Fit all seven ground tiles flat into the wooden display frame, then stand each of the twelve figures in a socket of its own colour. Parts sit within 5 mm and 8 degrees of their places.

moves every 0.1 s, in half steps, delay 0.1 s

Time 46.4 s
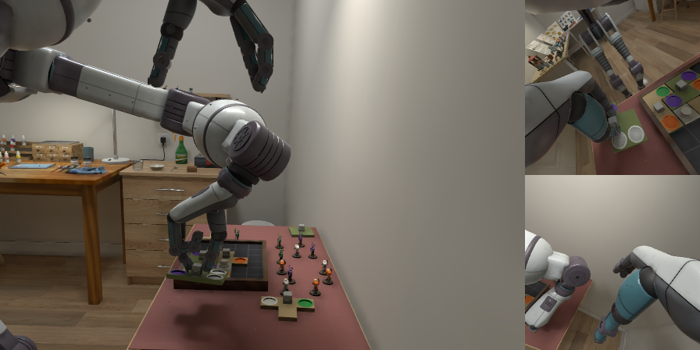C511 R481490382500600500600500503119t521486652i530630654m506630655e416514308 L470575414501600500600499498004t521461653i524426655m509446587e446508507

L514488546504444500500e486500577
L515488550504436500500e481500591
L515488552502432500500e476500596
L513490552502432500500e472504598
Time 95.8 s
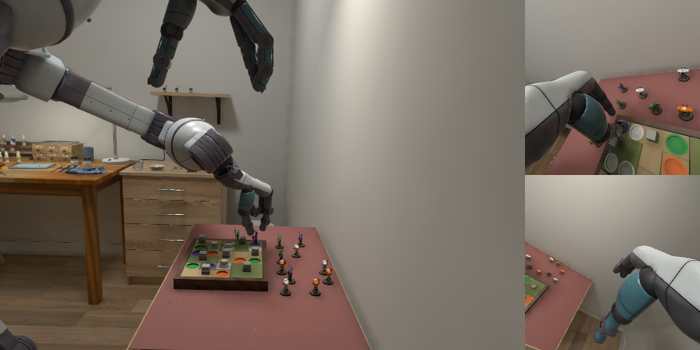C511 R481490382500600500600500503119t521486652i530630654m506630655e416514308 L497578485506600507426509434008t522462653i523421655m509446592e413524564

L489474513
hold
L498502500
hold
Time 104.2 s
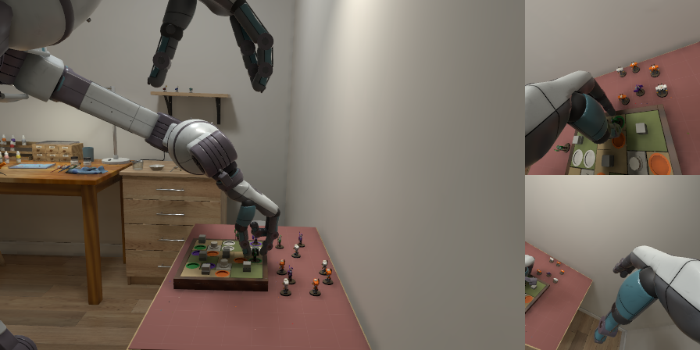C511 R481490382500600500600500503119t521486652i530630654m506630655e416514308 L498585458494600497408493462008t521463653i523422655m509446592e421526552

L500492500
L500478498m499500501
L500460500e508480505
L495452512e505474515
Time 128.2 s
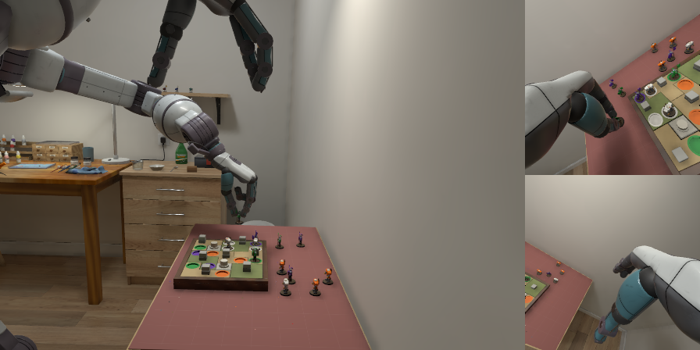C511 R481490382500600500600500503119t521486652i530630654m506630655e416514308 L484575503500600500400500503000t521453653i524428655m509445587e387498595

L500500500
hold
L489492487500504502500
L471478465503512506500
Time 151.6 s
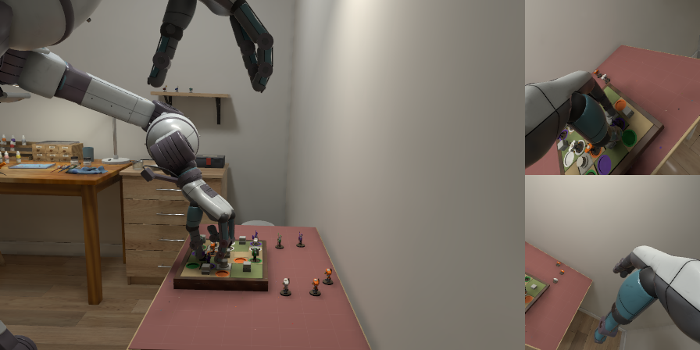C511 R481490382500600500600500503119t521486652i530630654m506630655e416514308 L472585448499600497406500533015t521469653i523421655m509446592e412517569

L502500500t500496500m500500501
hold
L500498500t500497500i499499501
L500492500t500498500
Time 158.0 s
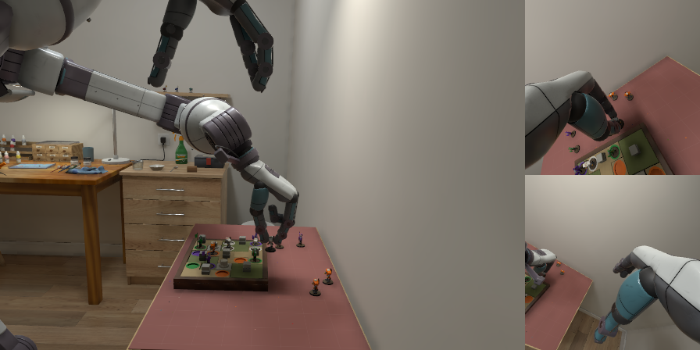C511 R481490382500600500600500503119t521486652i530630654m506630655e416514308 L504571448495600502400495507000t521458653i524430655m509445587e428509553

L445496583503530512500e447476589
L445498583503530510500e445474583
L445502585503530510500e442474579
L445504585505530511500e440476574
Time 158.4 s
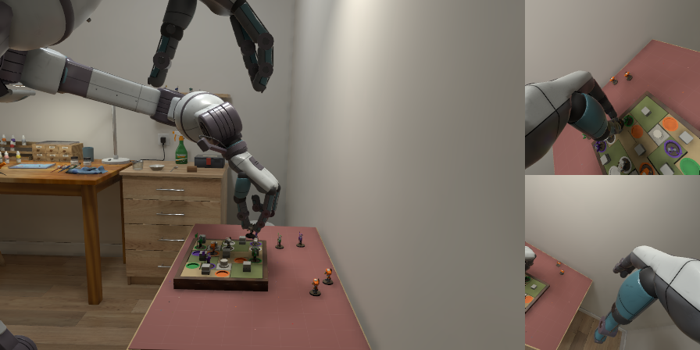C511 R481490382500600500600500503119t521486652i530630654m506630655e416514308 L493571465489599507405488527000t521458653i524430655m509445587e417504570

L447504583505528511500e439476570
L448510579505528511500e441478562
L457520566505524509500e449486549
L467534549503518506500e463496532
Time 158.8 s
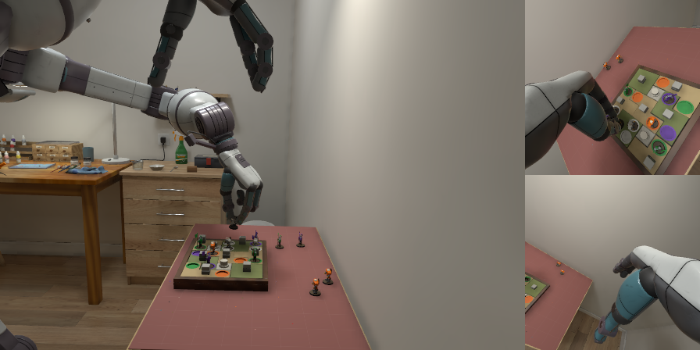C511 R481490382500600500600500503119t521486652i530630654m506630655e416514308 L482572481486598513412481544000t521458653i524430655m509445587e405500583

L481544526502510504500
L493546511
L500536500
L502524500
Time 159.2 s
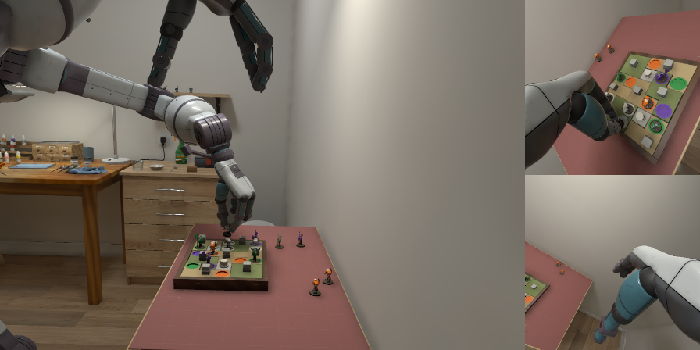C511 R481490382500600500600500503119t521486652i530630654m506630655e416514308 L480581484485598514415480548000t521458653i524430655m509445587e402503584

L500514500
hold
hold
hold
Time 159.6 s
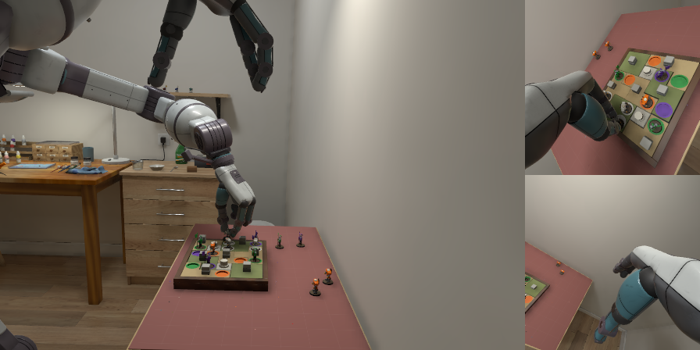C511 R481490382500600500600500503119t521486652i530630654m506630655e416514308 L480583484485598514415480548000t521458653i524430655m509445587e402504584

L502504498500500498500
L504508496
L507510493
L509510493498500498500
L504508498491500491500
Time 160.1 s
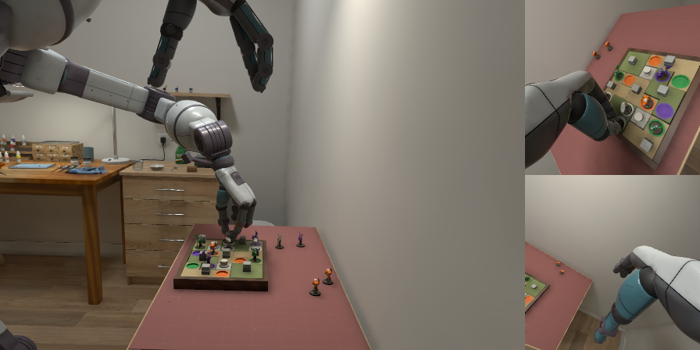C511 R481490382500600500600500503119t521486652i530630654m506630655e416514308 L481584483486598514415480548000t521458653i524430655m509445587e403505583

L497504506483500484500
L489502511482500480500
L487502511482500482500t501498499i500502499
L493502507489500489500t500499500i500501500
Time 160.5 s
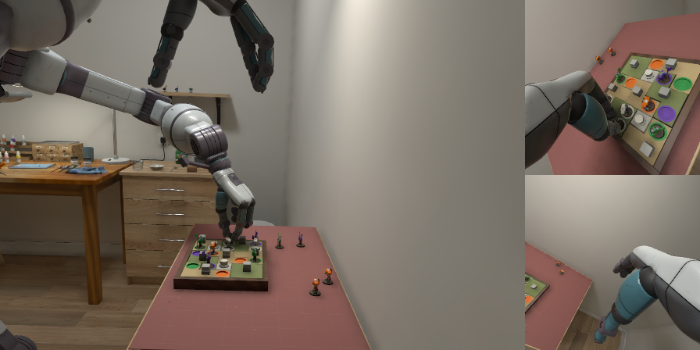C511 R481490382500600500600500503119t521486652i530630654m506630655e416514308 L481585484496600505413494549000t521458653i524430655m509445587e394507589

Lt500501500i500499500
hold
Lt500501500i500499500
Lt500501500i500499500
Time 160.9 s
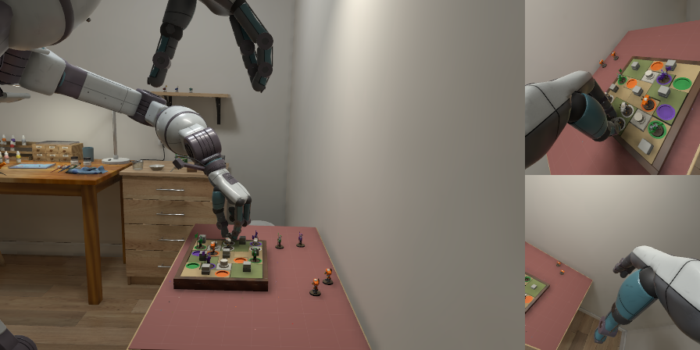C511 R481490382500600500600500503119t521486652i530630654m506630655e416514308 L480585484499600501413499550002t521459654i524429655m509445587e392507589

Lt500503500i499497500
Lt500505500i499493500m500500502
Lt500504500m500500503
Lt500501500m500501504
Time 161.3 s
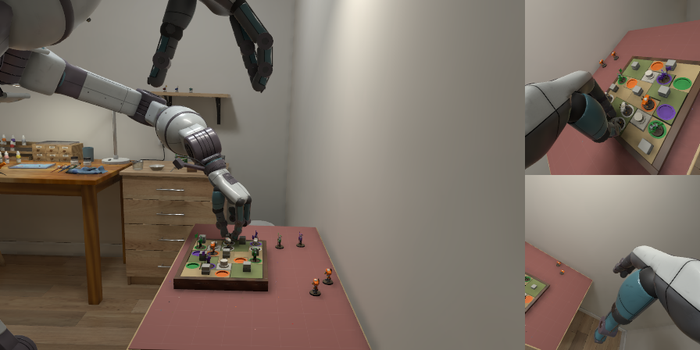C511 R481490382500600500600500503119t521486652i530630654m506630655e416514308 L480585484499600501413499550007t521463654i524424655m509446588e392507589

Lm500500503
Lm500500502
Li500499500
L500498500m500500501
hold
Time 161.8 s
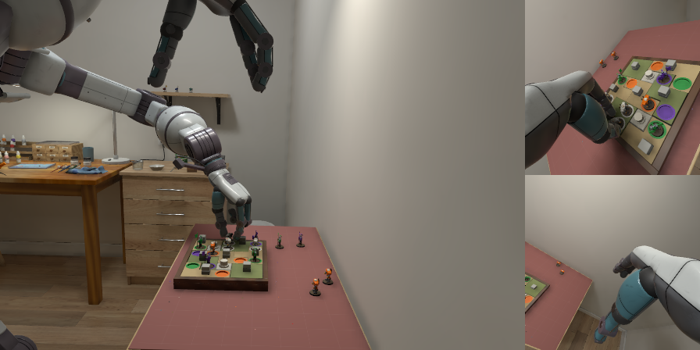C511 R481490382500600500600500503119t521486652i530630654m506630655e416514308 L480585484499600501413499550009t521463654i523422655m509446592e392507589

L500498500
L500494500
L500476500
L500460502e499476508
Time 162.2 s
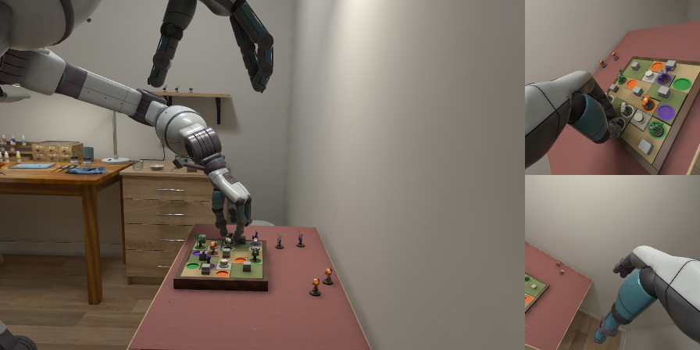C511 R481490382500600500600500503119t521486652i530630654m506630655e416514308 L480584484499600501413499550009t521463654i523421655m509446593e392506590

L505452509
L510456517
L509474515
hold
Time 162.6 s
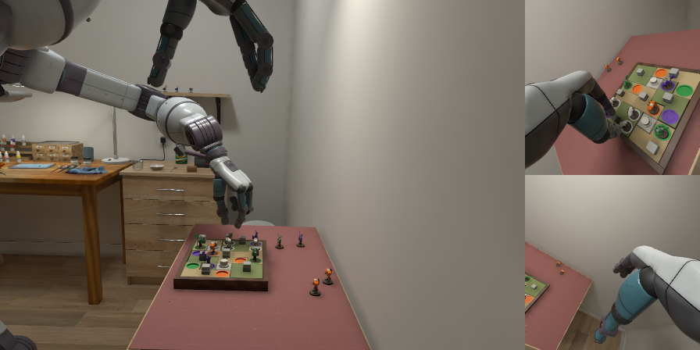C511 R481490382500600500600500503119t521486652i530630654m506630655e416514308 L482575486499600501413499550009t521463654i523421655m509446593e391501591

hold
hold
L525490507498490500500i500499500
L551480517498478500500t500501500
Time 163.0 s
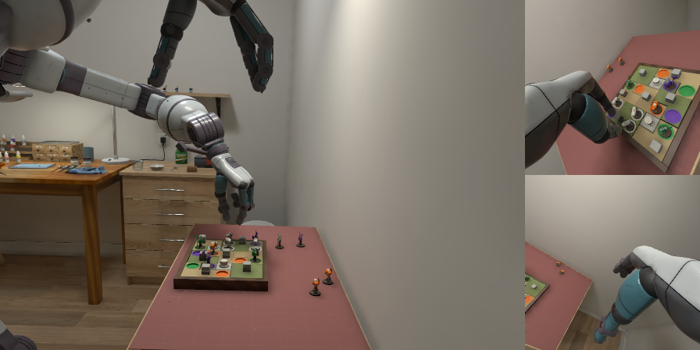C511 R481490382500600500600500503119t521486652i530630654m506630655e416514308 L482575487499600501413499549009t521463654i523421655m509446593e392501591

L574478524500468500500
L582482526500462500500e534500477
L590488529500460498500e539502472
L590492529500460498500e539506470
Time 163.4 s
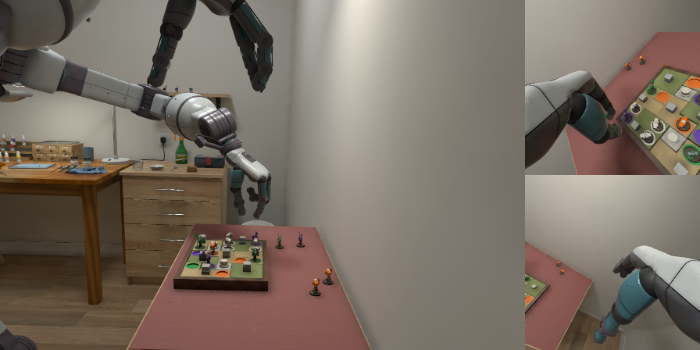C511 R481490382500600500600500503119t521486652i530630654m506630655e416514308 L497570492499600500404499528010t521464654i523421655m509446593e398502587

L590498529500462498500e542512464
L588502529502462498500e544512462
L590506529502460496500e544514458
L586510527500462496500e545514454
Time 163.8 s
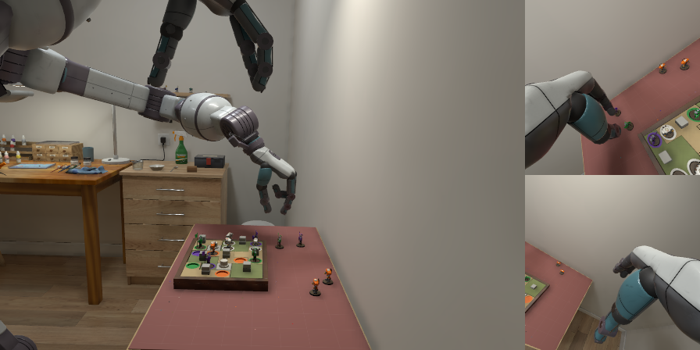C511 R481490382500600500600500503119t521486652i530630654m506630655e416514308 L515570498499600499400499501010t521464654i523420655m509446593e408504579

L572520523500468498500
L553534517502476498500
L527546511
L510544503
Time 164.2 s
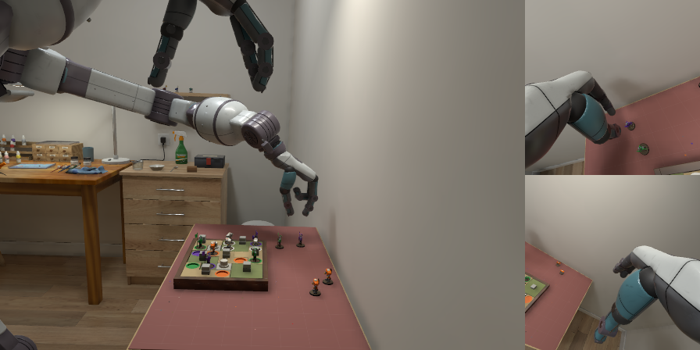C511 R481490382500600500600500503119t521486652i530630654m506630655e416514308 L529575502499600499402499480010t521464654i523420655m509446593e414508572

L500528500
L498512500
hold
L498502500500498500500
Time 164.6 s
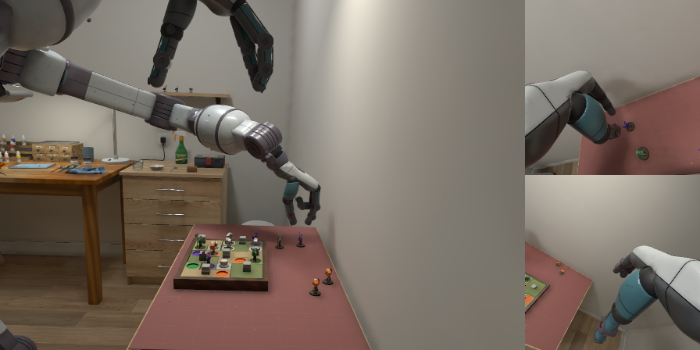C511 R481490382500600500600500503119t521486652i530630654m506630655e416514308 L529580503500600500402500480010t521464654i523420655m509446593e413509571

hold
hold
L503516490500502500500
L506532482502504500500
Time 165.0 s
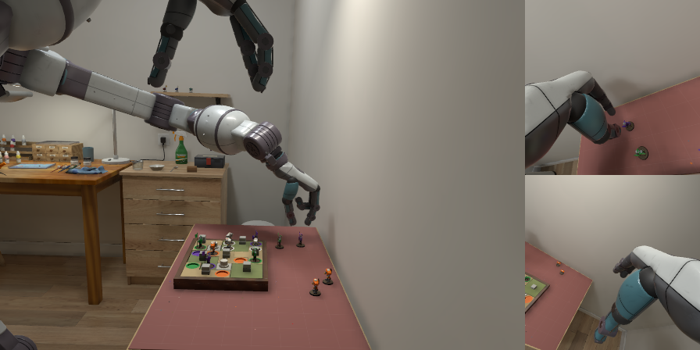C511 R481490382500600500600500503119t521486652i530630654m506630655e416514308 L529580503500600499402500479010t521464654i523420655m509446593e414510571

L504544484e510514485
L503538492
L502530498
L500520498
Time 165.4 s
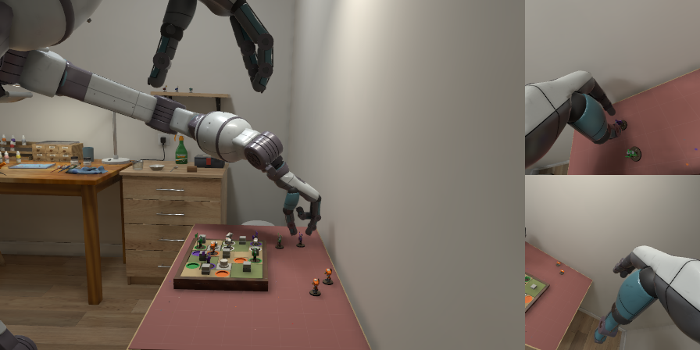C511 R481490382500600500600500503119t521486652i530630654m506630655e416514308 L530588500500600500402500481010t521464654i523420655m509446593e415513568

L498512500
hold
hold
Lt500497500i500503500
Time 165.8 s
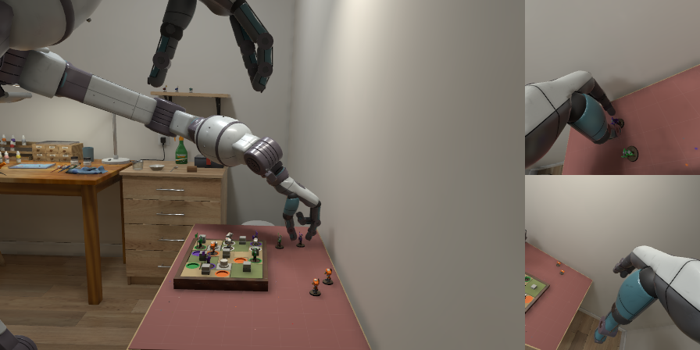C511 R481490382500600500600500503119t521486652i530630654m506630655e416514308 L530590500500600500402500481010t521464654i523420655m509446593e415514568

Lt500493500i500506500
hold
Lt500494500i501506500
Lt500494500i501506500
Lt500495500i501506500
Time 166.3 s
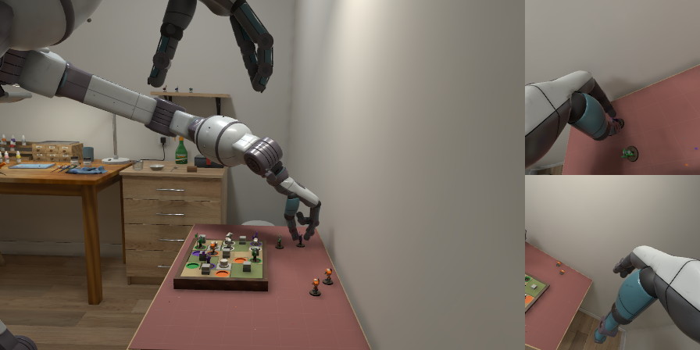C511 R481490382500600500600500503119t521486652i530630654m506630655e416514308 L530590500500600500402500481000t521457654i524427655m509446593e415514568

Lt500494500i501507500
Lt501497498i501504498
L500498500t501497498m500500497
L500486500i500503498m500500496
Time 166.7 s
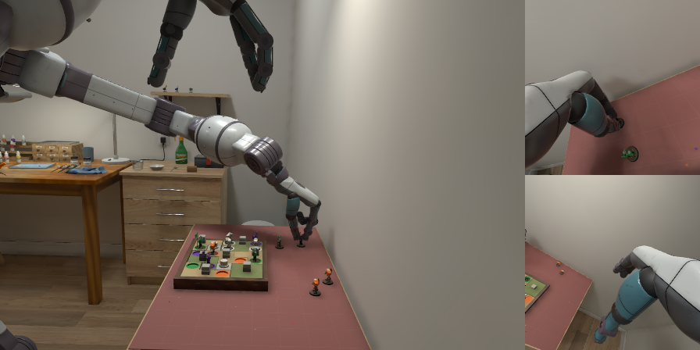C511 R481490382500600500600500503119t521486652i530630654m506630655e416514308 L530590500500600500402500481000t521455654i525430656m509446593e415514568

L502464500
L500442500m500500497
L500430500e501468512
L500440498e503470508
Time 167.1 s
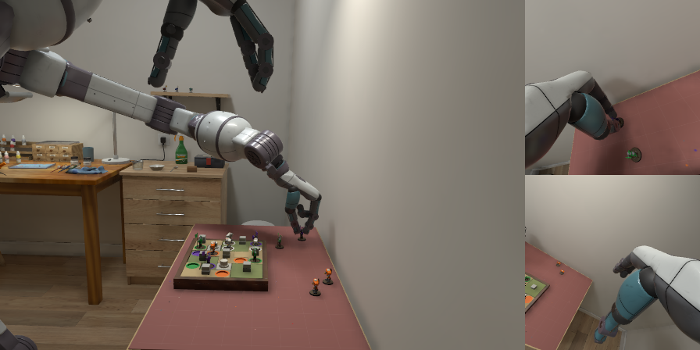C511 R481490382500600500600500503119t521486652i530630654m506630655e416514308 L530582500500600500402500481000t521455653i524430655m509446588e415510570

L500460498e501478506
L500486500
L502494502500500500500
hold
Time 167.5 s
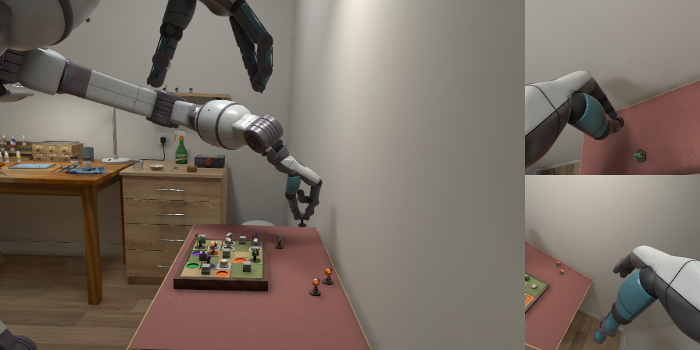C511 R481490382500600500600500503119t521486652i530630654m506630655e416514308 L530575500500600500402500481000t521455653i524430655m509446587e415507570

hold
L475492487500510502500
L446486475499520506500
L423482464499528508500
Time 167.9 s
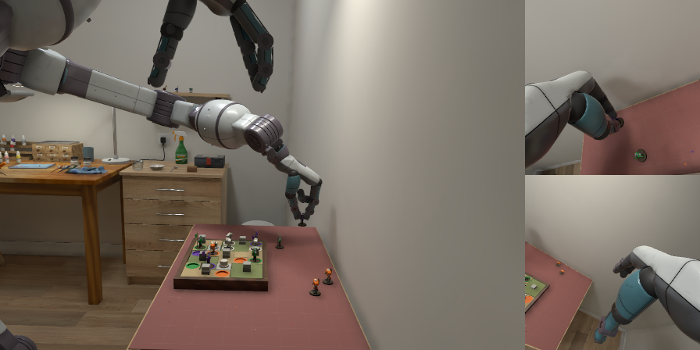C511 R481490382500600500600500503119t521486652i530630654m506630655e416514308 L527574498499600500401499485000t521455653i524430655m509446587e413506573

L414484459499532508500e475484532
L410488455501534508500e477482530
L408492455501536510500e479484524
L408494453501536512500e482490520
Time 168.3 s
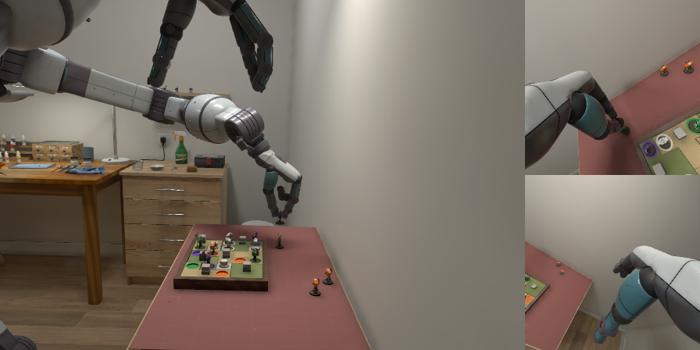C511 R481490382500600500600500503119t521486652i530630654m506630655e416514308 L509571490495600502400495507000t521455653i524430655m509446587e408504579

L408496455501536512500e484490517
L408500453503534510500e489494513
L408500455503534510500e491494509
L408504455503536510500e493496507
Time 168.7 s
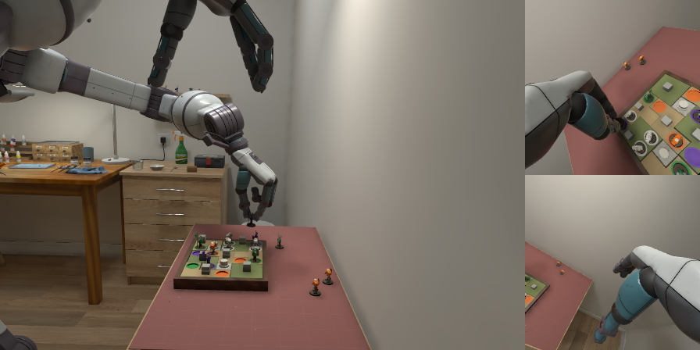C511 R481490382500600500600500503119t521486652i530630654m506630655e416514308 L490570480489599506406488531000t521455653i524430655m509446587e405502582

L408504455503536510500e498496502
L408508453505534511500e502500498
L410510453505534509500e505502494
L426520460503528506500e505508492
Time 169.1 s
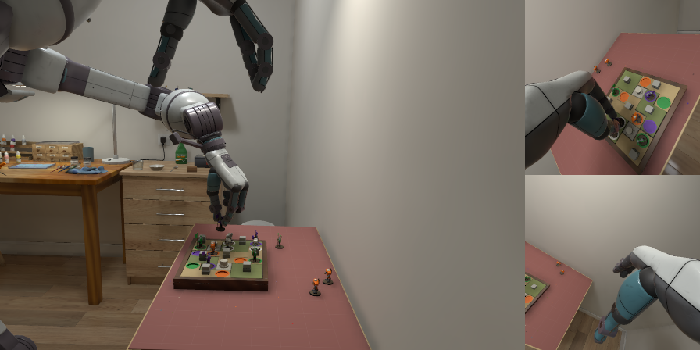C511 R481490382500600500600500503119t521486652i530630654m506630655e416514308 L471572471486598512417481552000t521455653i524430655m509446587e405502582

L444532472501520506500
L471540485502512504500
L490542495
L500534500
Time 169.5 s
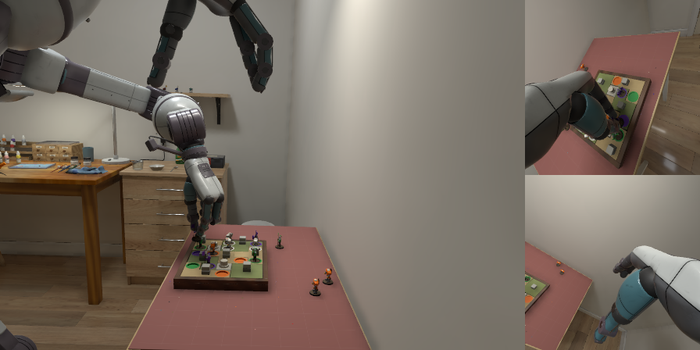C511 R481490382500600500600500503119t521486652i530630654m506630655e416514308 L462578466485598516425478562000t521455653i524430655m509446587e405506580

L500524500
hold
hold
hold
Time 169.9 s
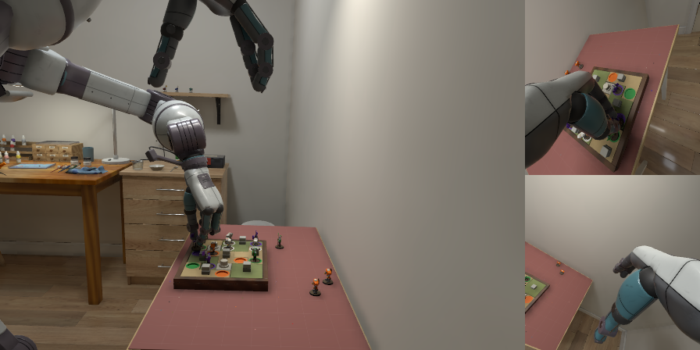C511 R481490382500600500600500503119t521486652i530630654m506630655e416514308 L462582466485598516425478562000t521455653i524430655m509446587e405507580

hold
L504506496500498502500
L509512493
L511514491
L511510491
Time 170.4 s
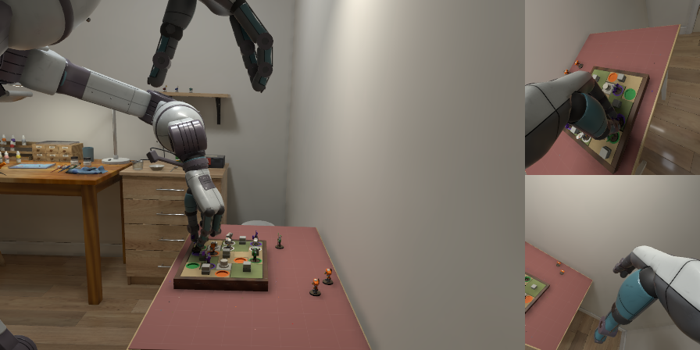C511 R481490382500600500600500503119t521486652i530630654m506630655e416514308 L463584465484597516425477562000t521455653i524430655m509446587e406508578

L504506498493500491500
L495504506483500484500
L489504513480500480500
L487504511482500482500t500497499i500502499
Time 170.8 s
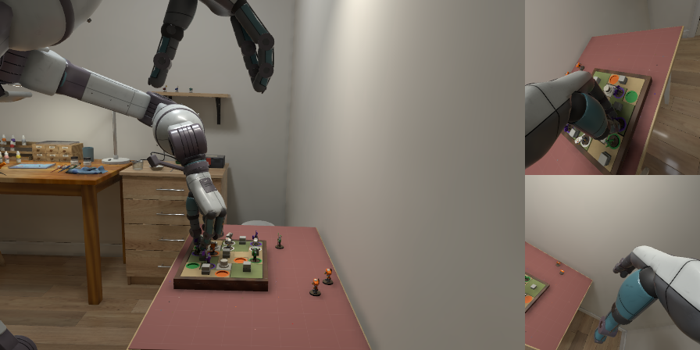C511 R481490382500600500600500503119t521486652i530630654m506630655e416514308 L463585465490599509424487563000t521455653i524430655m509446587e400510583

L491504507489500489500t500499500i500501500
L498502502t500501500i500499500
hold
Lt500501500i500499500
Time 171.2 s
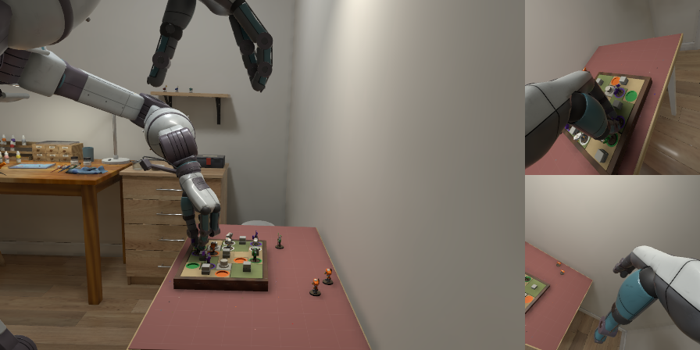C511 R481490382500600500600500503119t521486652i530630654m506630655e416514308 L462585466497600503423496564000t521456653i524430655m509446587e396511585

Lt500501500i500499500
Lt500504500i499497500
Lt500507500i499493500m500500502
Lt500505500i499493500m500500503
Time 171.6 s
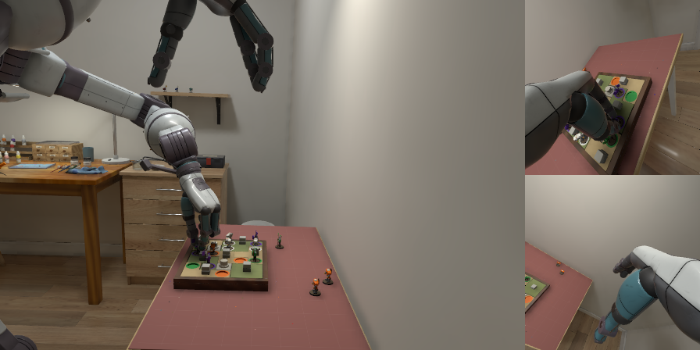C511 R481490382500600500600500503119t521486652i530630654m506630655e416514308 L462585466497600503423496564001t521459653i524428655m509446587e396511585

hold
Lm500500503
hold
Lm500500502
L500498500
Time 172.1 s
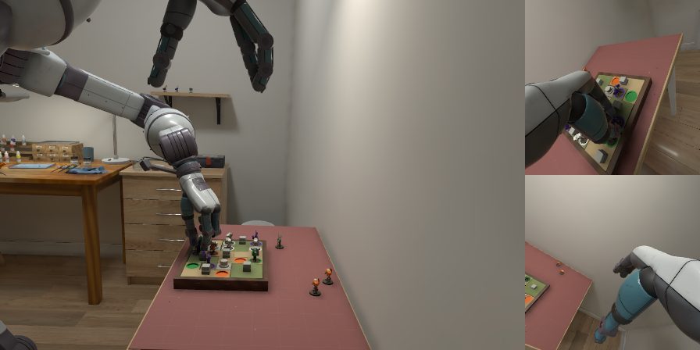C511 R481490382500600500600500503119t521486652i530630654m506630655e416514308 L462585466497600503423496564008t521463653i523421655m509446592e396511585

hold
L500496500
L500494500
L500478500e506484503
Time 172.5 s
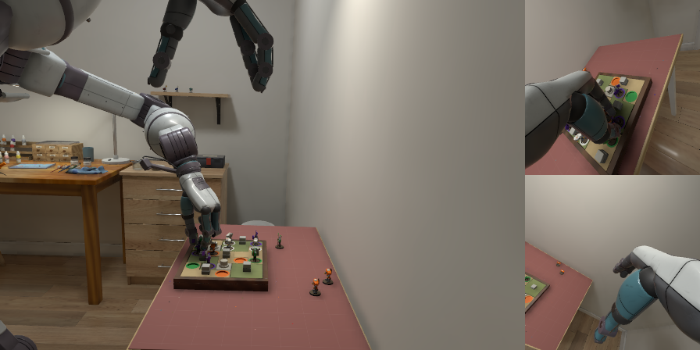C511 R481490382500600500600500503119t521486652i530630654m506630655e416514308 L462585466497600503423496564009t521463653i523421655m509446592e396511586

L502460502e505476507
L509452509e501472510
L513456515e497474510
L511474511
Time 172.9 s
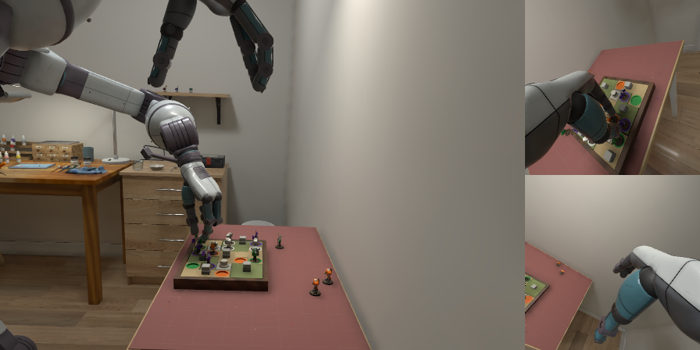C511 R481490382500600500600500503119t521486652i530630654m506630655e416514308 L464576468497600503423496564009t521463653i523421655m509446592e396505587

L504490504
hold
hold
L529492487500490500500t500501500i500499500
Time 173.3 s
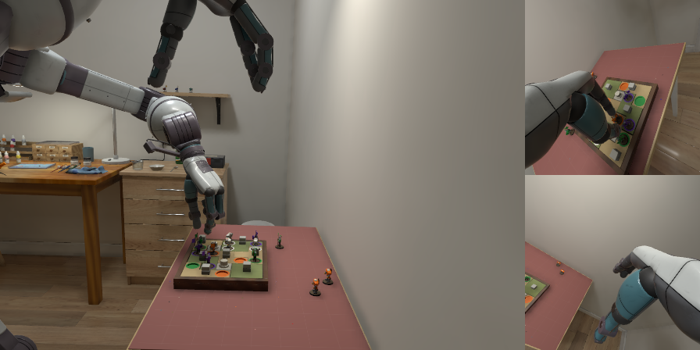C511 R481490382500600500600500503119t521486652i530630654m506630655e416514308 L464575468497600503423496564009t521463653i523421655m509446592e396505587

L561484472498478498500
L587480454498468498500
L600482450500462498500i500499500e575518429
L604486446500460498500e578516419
